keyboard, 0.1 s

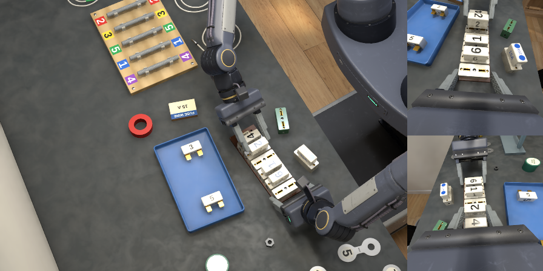R 79 1509 758, 40 64 -66, -85 0 -52, 49. L 156 1557 636, -37 70 61, 86 0 52, 75. Camera 1575, -3 89 46, 100 3 0

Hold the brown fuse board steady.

R> x10 L> x10
